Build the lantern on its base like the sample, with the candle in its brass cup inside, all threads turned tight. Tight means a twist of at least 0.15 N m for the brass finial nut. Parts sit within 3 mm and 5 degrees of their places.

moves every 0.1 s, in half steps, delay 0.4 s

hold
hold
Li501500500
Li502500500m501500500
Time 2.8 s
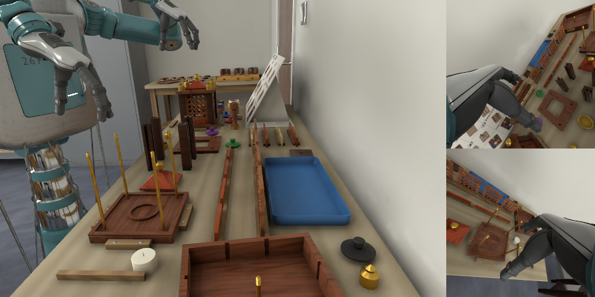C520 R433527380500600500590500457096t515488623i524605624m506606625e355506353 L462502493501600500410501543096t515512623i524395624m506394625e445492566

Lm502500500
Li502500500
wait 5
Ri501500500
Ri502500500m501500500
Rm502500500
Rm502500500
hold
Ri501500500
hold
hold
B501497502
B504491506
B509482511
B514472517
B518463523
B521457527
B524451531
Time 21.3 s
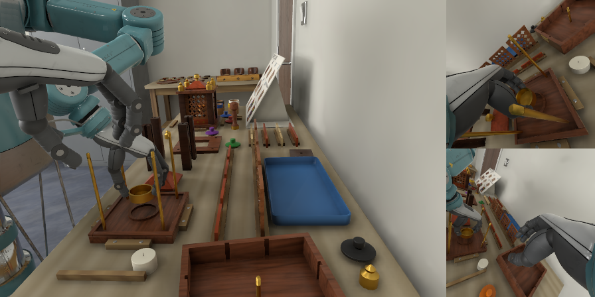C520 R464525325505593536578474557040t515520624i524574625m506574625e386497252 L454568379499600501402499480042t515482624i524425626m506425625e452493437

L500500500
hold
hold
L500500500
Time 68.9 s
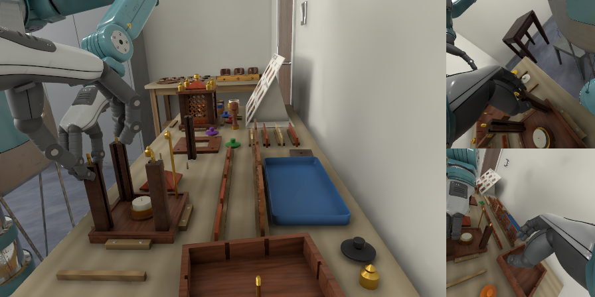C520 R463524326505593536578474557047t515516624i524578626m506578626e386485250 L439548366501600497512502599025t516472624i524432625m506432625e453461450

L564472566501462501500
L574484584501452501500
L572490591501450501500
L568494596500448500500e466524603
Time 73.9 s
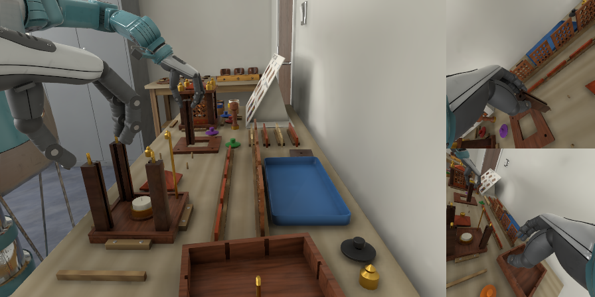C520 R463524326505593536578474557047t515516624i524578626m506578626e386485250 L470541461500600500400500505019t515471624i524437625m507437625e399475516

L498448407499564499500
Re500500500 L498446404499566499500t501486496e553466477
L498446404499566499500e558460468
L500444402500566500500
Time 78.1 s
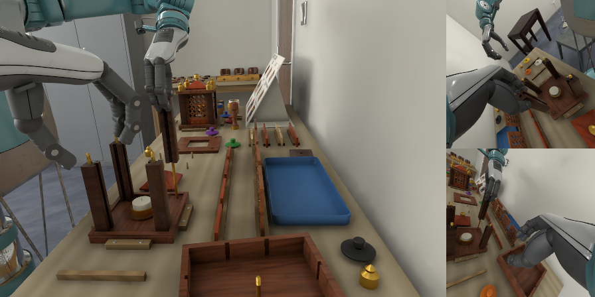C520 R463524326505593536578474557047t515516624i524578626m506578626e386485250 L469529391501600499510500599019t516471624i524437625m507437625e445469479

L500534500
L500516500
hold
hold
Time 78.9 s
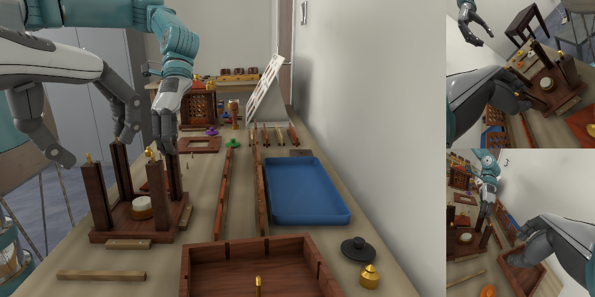C520 R463524326505593536578474557047t515516624i524578626m506578626e386485250 L469549391501600500510500599019t516471624i524437625m507437625e446479477

L500500500t500500501i500501500m500501500
Lt500501500i500499500m500499500
Lt500501500i500498500m500498500
L500500500t500501500i500497500m500497500
L500498500t500502500i500497500m500497500
L500486500t500505500i500495500m500494500
L500468500t500504500
L501452499500496500500i500497500
L506442500500492500500i500498500e497462506
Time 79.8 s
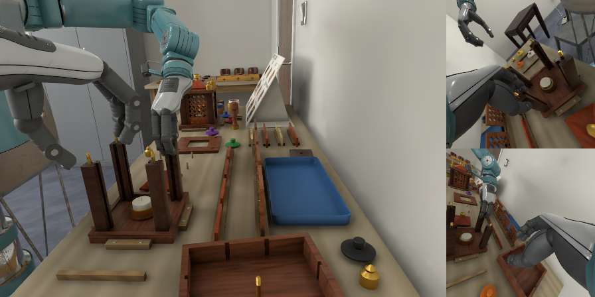C520 R463524326505593536578474557047t515516624i524578626m506578626e386485250 L469549391501600500510500599024t516473624i524435625m506435625e446479477

L513454504499478501500
L523484506497458500500
L532512507497442500500
L535526507497436500500
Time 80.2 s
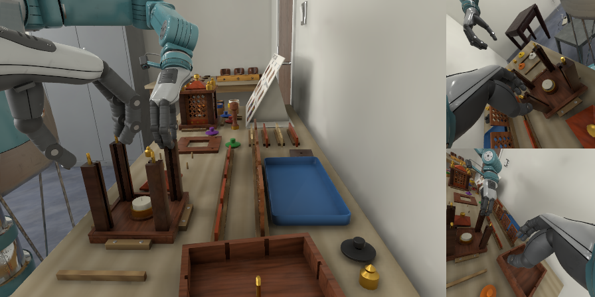C520 R463524326505593536578474557047t515516624i524578626m506578626e386485250 L469543391501600500509500600033t516477624i524430625m506429625e446476478

L535538507496432499500e500504500
L534548506496430499500e501544501
L537554506496430499500e501572501
L540556506494430497500e501580493
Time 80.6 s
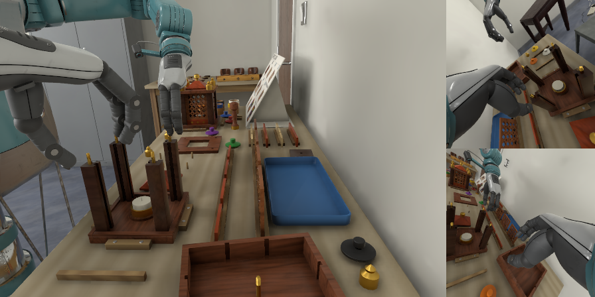C520 R463524326505593536578474557047t515516624i524578626m506578626e386485250 L474539392501600499483502598034t516478624i524429625m506429625e445470480

L540560506496428496500
L538560508497428494500
L537560509499430496500
L535558507499432496500
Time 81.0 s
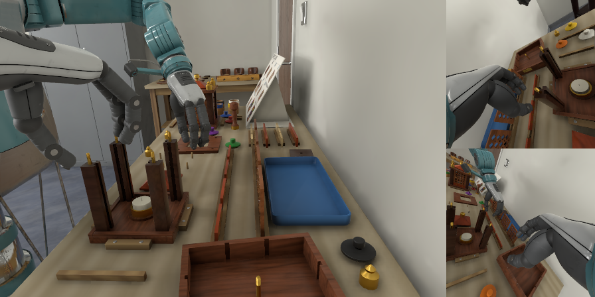C520 R463524326505593536578474557047t515516624i524578626m506578626e386485250 L481548394502600497439504579034t516478624i524429625m506429625e445476480

L530550505499442496500e506550452
L521538504500458497500e505532459
L514524503500474497500
L506512503501486499500
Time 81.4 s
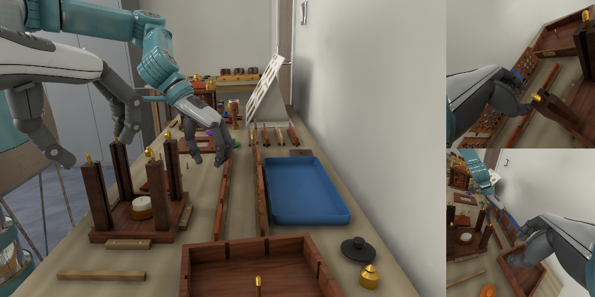C520 R463524325505593536578474557047t515516624i524578626m506578626e386485250 L489560395507600496409507540034t516478624i524429625m506429625e446492475

L501506501
hold
hold
hold
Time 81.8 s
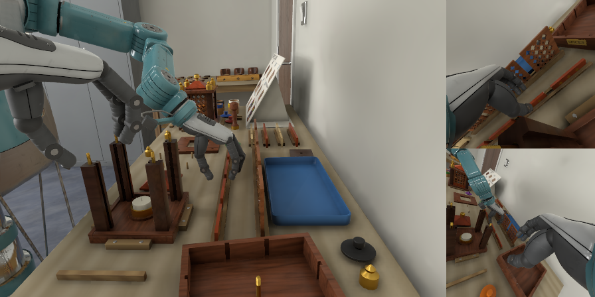C520 R463524325505593536578474557047t515516624i524578626m506578626e386485250 L494568396509600498401510509034t516478624i524429625m506429625e446500467

L500516500t500495500i500505500m500505500
L503534500
L501544501t500495500i500505500m500505500
L501542501t499496500i500505500m500505500
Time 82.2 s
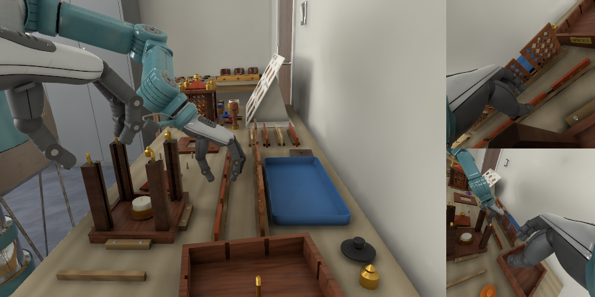C520 R463524326505593536578474557047t515516624i524578626m506578626e386485250 L494569396510600499401510507034t516478624i524429625m506429625e446500466

L497540503501500496500t499496500i500505500m500505500
L499524501t500496500i500505500m500505500
L497510503t500496500i500505500m500505500
Lt500496500i500505500m500505500
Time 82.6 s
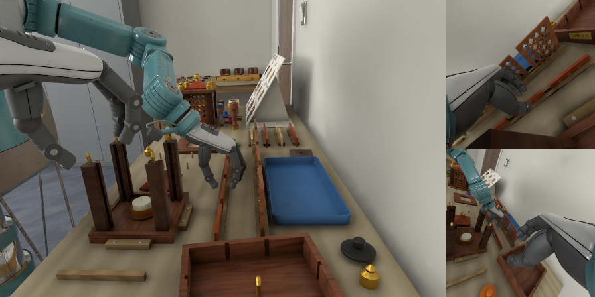C520 R463524325505593536578474557047t515516624i524578626m506578626e386485250 L495574396508600498401508507024t516473624i524434625m506434625e446502465

Lt500496500i500505500m500505500
Lt500496500i500505500m500505500
Lt500495500i500505500m500505500
Lt500495500i500506500m500505500
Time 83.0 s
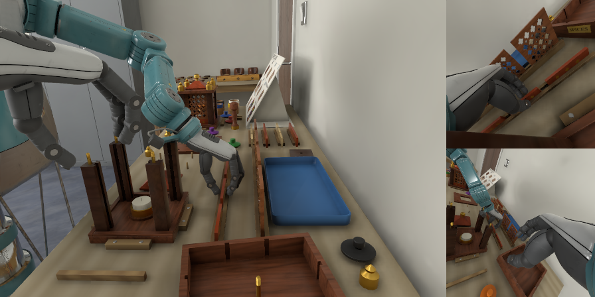C520 R463524325505593536578474557047t515516624i524578626m506578626e386485250 L495577396507600499400507507013t515468624i524440625m506440625e445505464

Lt500499500i499501500m500501500
Lt500494498i499502499m500502498
L499498501t501489496i498504498m499504497
L499478501t501486495i499506497m499506496e504486507
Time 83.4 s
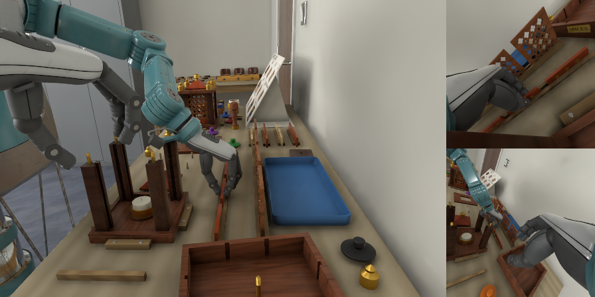C520 R463524325505593536578474557047t515516624i524578626m506578626e386485250 L495577396507600499400507507004t515464625i524445626m507446626e445505464

L499456501t501488495
L499444501t501487496i498507497m500507497
L499452501i498507498
L501472501
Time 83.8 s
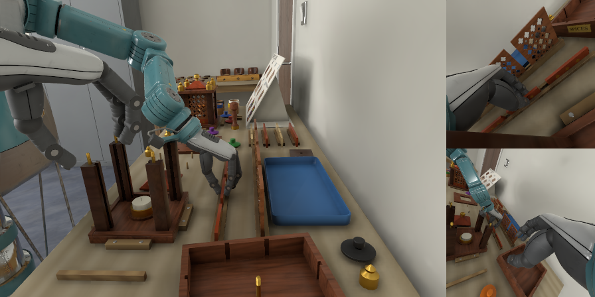C520 R463525325505593536578474557047t515516624i524578626m506578626e386485250 L495577396507600499400507507002t515463624i524446626m506446625e445505464

L501488499
hold
hold
hold
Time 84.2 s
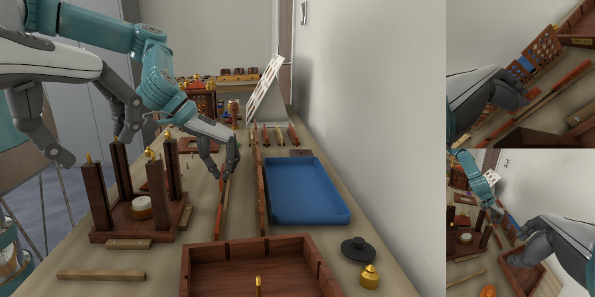C520 R463524326505593536578474557047t515516624i524578626m506578626e386485250 L494567396510599499401510507001t515463624i524446625m507446625e446500466

L492488494
L480470486499500501500
L465446473e510476493
L454430464499498501500e514470486
L448420458499500501500e516468479
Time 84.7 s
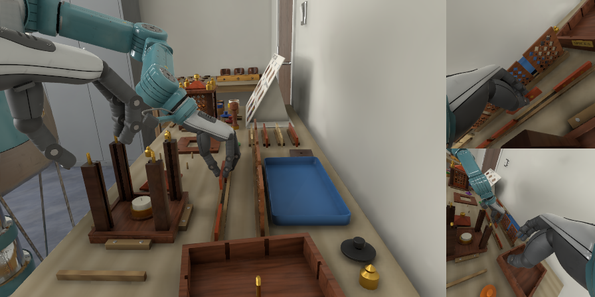C520 R463524326505593536578474557047t515516624i524578626m506578626e386485250 L495566396510599499401510507001t515463624i524447626m507446625e447499467

L447418457497500503500e516470476
L445416456496500501500e516466468
L444418457
L444426457499498501500
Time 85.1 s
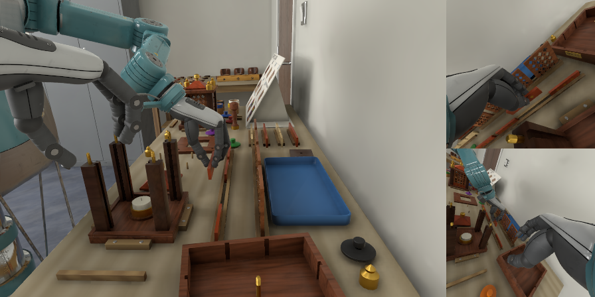C520 R463524326505593536578474557047t515516624i524578626m506578626e386485250 L488556391510599498401510506001t515463624i524447626m507446625e448495465

L450442460499498501500
L465480470499500501500
L480516483499500501500
L492538494
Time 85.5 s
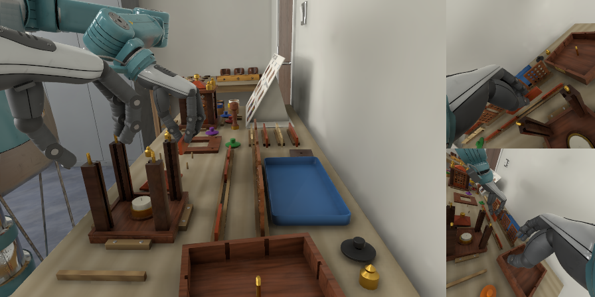C520 R463524326505593536578474557047t515516624i524578626m506578626e386485250 L477539382509599496401510506001t515463624i524447626m507446625e451489459

L497538497
L500528500
L500514500
hold
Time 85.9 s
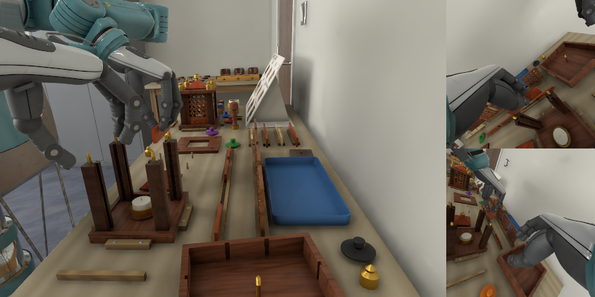C520 R463524325505593536578474557047t515516624i524578626m506578626e386485250 L469534376508600495401509505001t515463624i524447626m507446625e453488452

hold
hold
L501500501
L503502503
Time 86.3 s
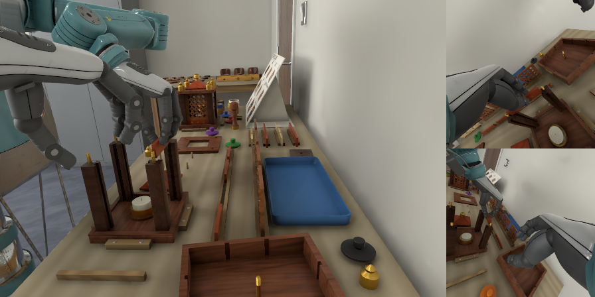C520 R463524326505593536578474557047t515516624i524578626m506578626e386485250 L468539376508600494400509505001t515463624i524447626m507446625e452491452

L501506501499502499500
L500510500
L499510501500500500500
L500510500e500498500
L500508500
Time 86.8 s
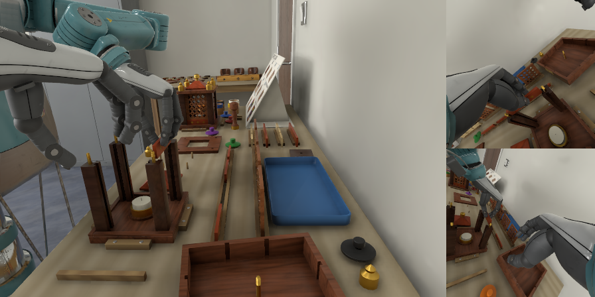C520 R463524325505593536578474557047t515516624i524578626m506578626e386485250 L469540376508599494401509505001t515463624i524447626m507446625e452491452

hold
L500502500
hold
hold
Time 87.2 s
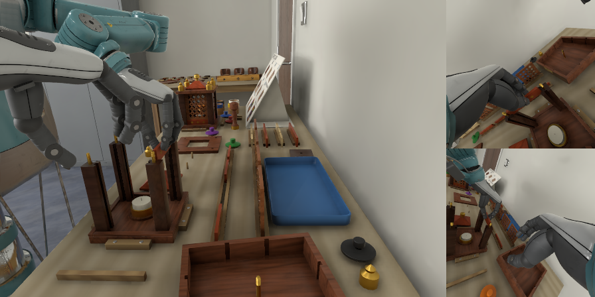C520 R463524325505593536578474557047t515516624i524578626m506578626e386485250 L468542376509599494401509505001t515463624i524447626m507446625e452492453

L500516500503500503500
L501536499504500507500
L501554499507500510500
L501564499508500511500
L500570500506500509500e494526489
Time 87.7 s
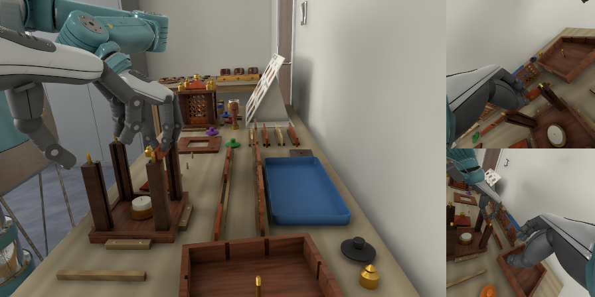C520 R463524326505593536578474557047t515516624i524578626m506578626e386485250 L469542376508599494401509505001t515463624i524447626m507446625e452492453

L500572500t502487495
L500572500
L500570500
L499560501
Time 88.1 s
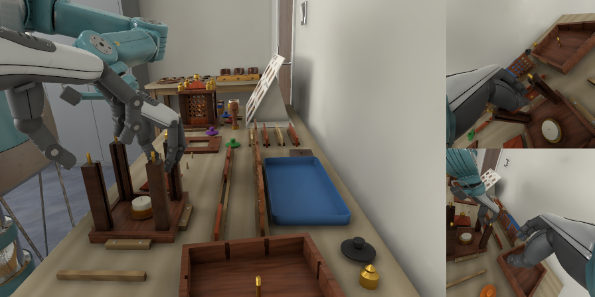C520 R463524325505593536578474557047t515516624i524578626m506578626e386485250 L469554376501600499400501506001t515463624i524447626m507446625e451497451

L500546500
L500528500
L500514500
Le503494497
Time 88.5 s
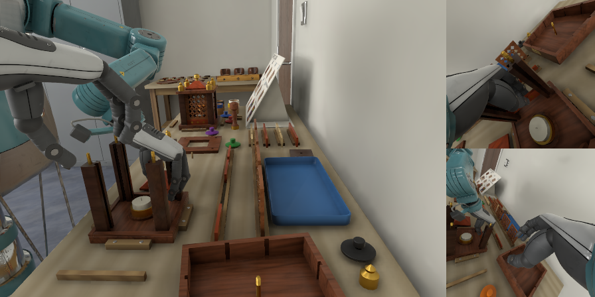C520 R463524326505593536578474557047t515516624i524578626m506578626e386485250 L468569376500600500400500506001t515463624i524447626m507446625e449504449

hold
hold
hold
L500502500t501493498i500503499m499503499
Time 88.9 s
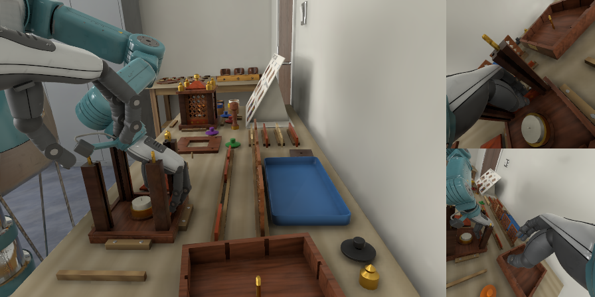C520 R463524326505593536578474557047t515516624i524578626m506578626e386485250 L468573376501600499400501506001t515463624i524447626m507447625e447507449

Lt500501500i500501500m500501500
Li500499500m500499500
L500500500t500501500i500498500m500498500
Lt500501500i500497500m500497500
L500492500t500502500i500497500m500497500
L500478500t500506500i499493500m500493500
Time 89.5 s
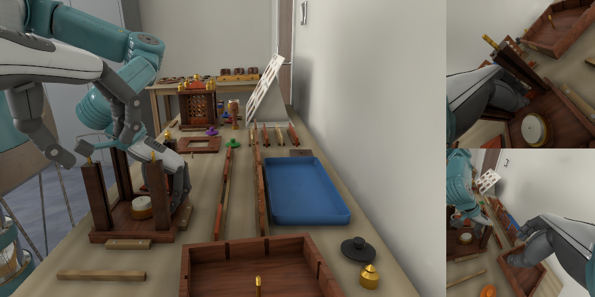C520 R463524326505593536578474557047t515516624i524578626m506578626e386485250 L469573376501600499400501506002t515464624i524446626m507446625e448506449

L500460500t500504500i500494500
L509436497t500502500
L520420495501500499500
L540424489500502497500e517454495
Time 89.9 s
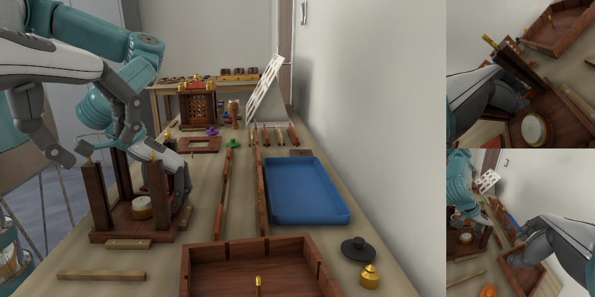C520 R463524326505593536578474557047t515516624i524578626m506578626e386485250 L468573376500600499400500506007t515466624i524444626m507443625e448506449

L554440484500502494500e514458489
L564474480499500493500e507478485
L564508480499500493500e500500477
L560546481499502493500e495520474
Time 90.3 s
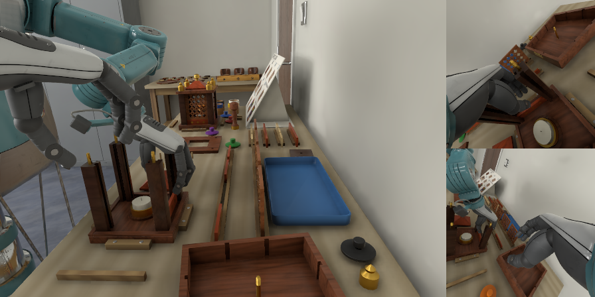C520 R463524326505593536578474557047t515516624i524578626m506578626e386485250 L470561375501600500400501506017t515469624i524438626m507438625e450501449

L553568485500502492500e490532473
L538566488e490532476
L526548492499500496500e492524483
L514528497
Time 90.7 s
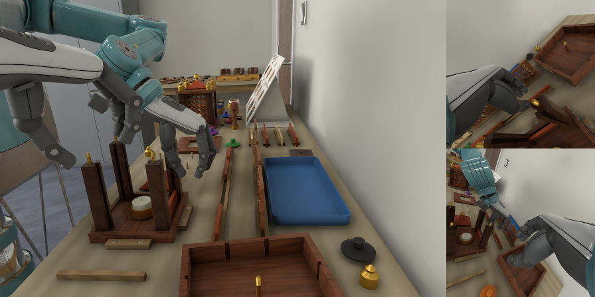C520 R463524325505593536578474557047t515516624i524578626m506578626e386485250 L483555372505600499400505506017t515469624i524438626m507437625e451496446

L504514499
hold
hold
L500500500
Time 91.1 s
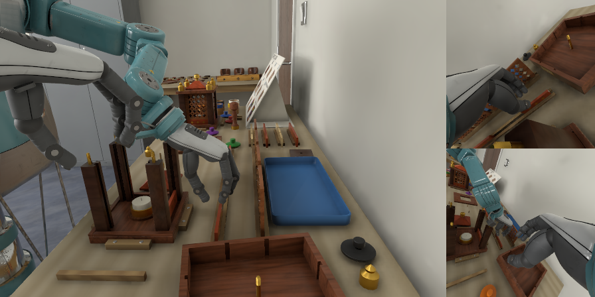C520 R463525325505593536578474557047t515516624i524578626m506578626e386485250 L492567369509600499401509507017t515469624i524438626m507437626e450501441

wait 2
L501518501
L503536500501500499500
L503544500
L501540501
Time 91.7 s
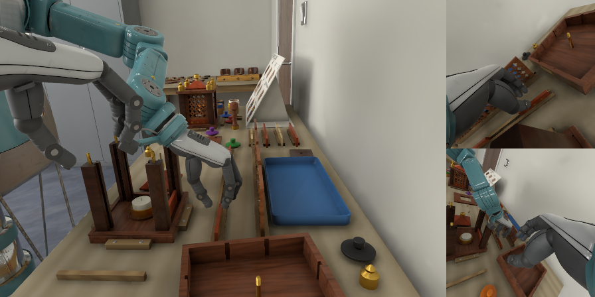C520 R463524326505593536578474557047t515516624i524578626m506578626e386485250 L492568369509600499401509507017t515469624i524438626m507437626e449502441

L499540504
L497528503
hold
hold
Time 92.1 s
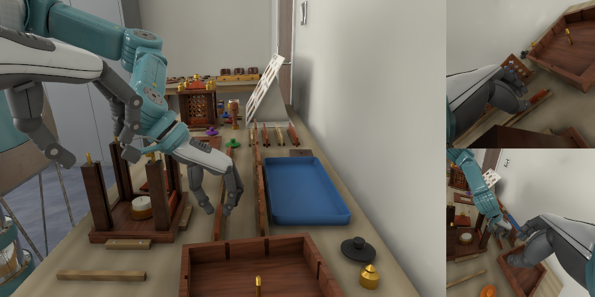C520 R463524326505593536578474557047t515516624i524578626m506578626e386485250 L493572368509600499401509507017t515469624i524438626m507437626e448505439

hold
Lt500497500i500504500m500503500
L497506503t500495500i500506500m500506500
Lt500495500i500507500
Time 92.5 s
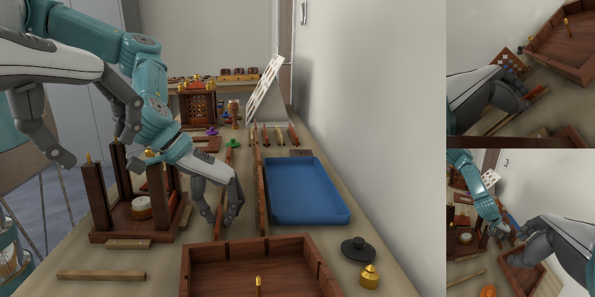C520 R463524326505593536578474557047t515516624i524578626m506578626e386485250 L493577369507600500400507506017t515469624i524438626m507437626e447507438

Lt500495500i500507500m500506500
L499506501t500495500i500507499m500506500
Lt500495500m500506500
Lt500496499i499503499m499501499
L499502501t501491496i498505498m499502497
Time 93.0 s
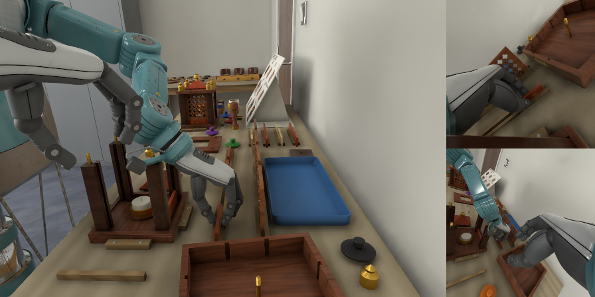C520 R463524325505593536578474557047t515516624i524578626m506578626e386485250 L493577369506600500400506506008t515465624i524443626m507442626e447507438

L497484503t502486494i498507497m499504496
L499464501i498507497e510480513
L499446501t502486495i498508497m500506498e513470516
L497446500t502487496e511470514
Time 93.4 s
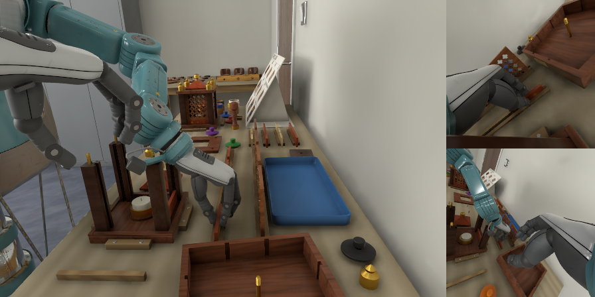C520 R463524325505593536578474557047t515516624i524578626m506578626e386485250 L493577369507600500400507506003t515464625i525447626m507446626e447507438

L500462500
L503482500
L501494499
hold
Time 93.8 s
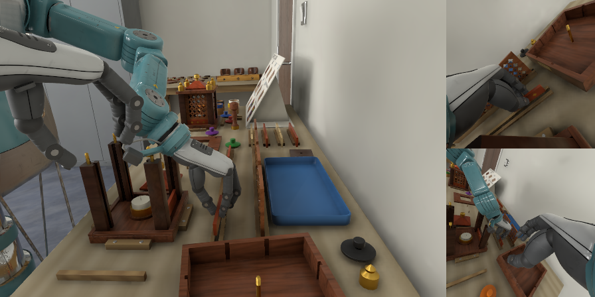C520 R463524325505593536578474557047t515516624i524578626m506578626e386485250 L493571369509600500401509507001t515463624i524447626m506446625e449503439

hold
hold
L500500500
L494490503500504500500
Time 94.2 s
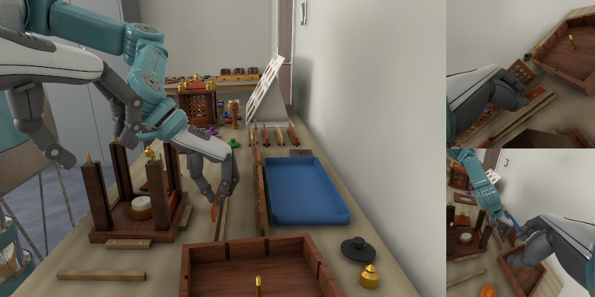C520 R463525325505593536578474557047t515516624i524578626m506578626e386485250 L493566369510600499401510507001t515463624i524447626m507446625e450501441

L489474508500512500500
L480448514499524501500
L470422521499538501500
L462406526499546501500e509434584
L456398529497550500500e502426585
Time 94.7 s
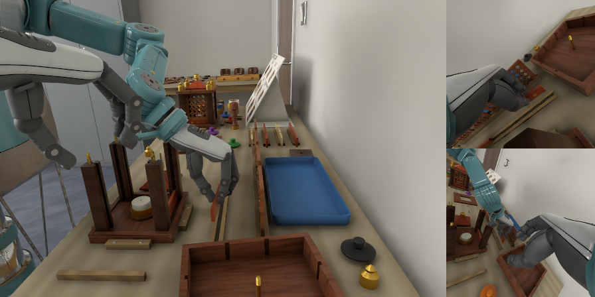C520 R463524325505593536578474557047t515516624i524578626m506578626e386485250 L492565369510599499401510508001t515463624i524447626m507446625e450500441

L452406531499556501500
L446424533499562501500
L442446538499568501500
L440464539500572503500
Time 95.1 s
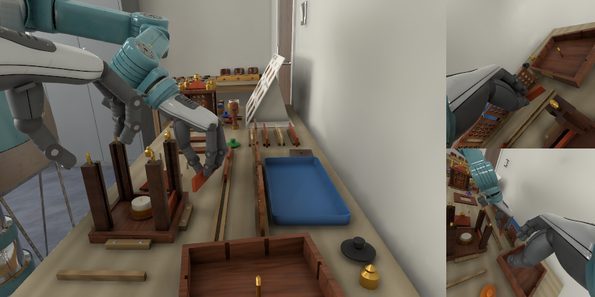C520 R463525326505593536578474557047t515516624i524578626m506578626e386485250 L487551373510599496406510531001t515463624i524447626m507446625e452491455

L439476540500572503500e467452566
L440480539499572504500e468454553
L442480538499572504500
L443484536499570504500
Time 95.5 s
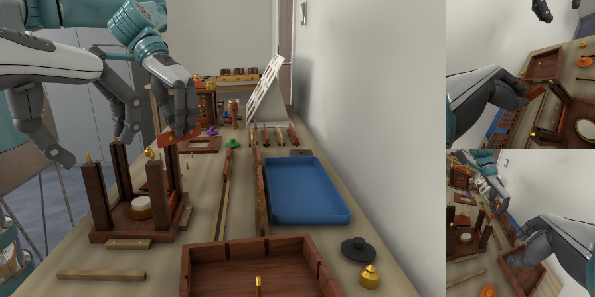C520 R463524326505593536578474557047t515516624i524578626m506578626e386485250 L475535380507599492427511568001t515463624i524447626m507446625e448480473

L452500531497558503500
L466524519497542503500
L480542511500524503500
L493548504
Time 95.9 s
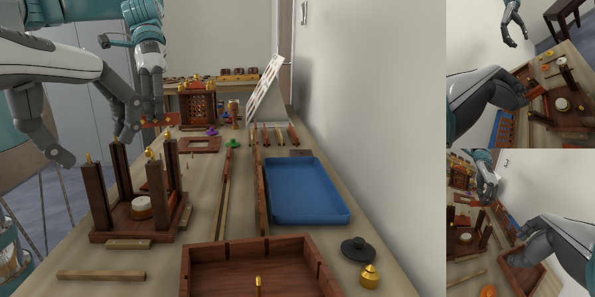C520 R463524325505593536578474557047t515516624i524578626m506578626e386485250 L463530388501599490470510595001t515463624i524447626m507446625e442471485

L499538501
L500522500
L500508500
hold
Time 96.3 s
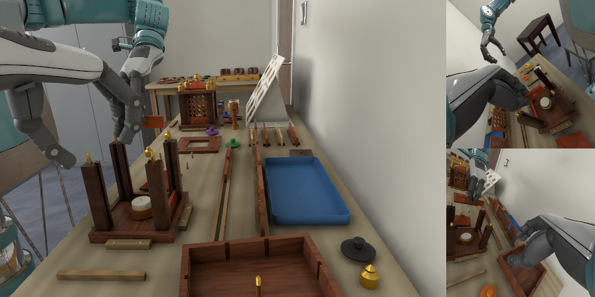C520 R463524326505593536578474557047t515516624i524578626m506578626e386485250 L455534392496599489501511599001t515463624i524447626m507446625e439475489

hold
L500502500
L503504500501498496500
L503506500501494493500
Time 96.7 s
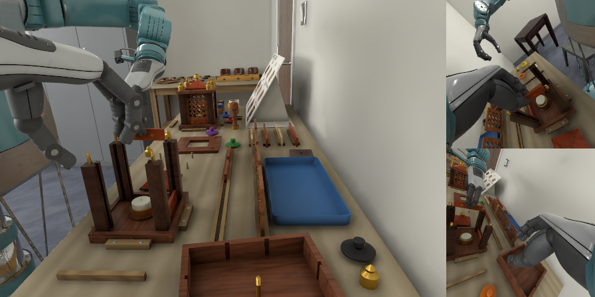C520 R463524326505593536578474557047t515516624i524578626m506578626e386485250 L455539392496599489502511599001t515463624i524447626m507446625e440478488

L501508499
L500510500500498497500
L500510500
L500510500
L500508500
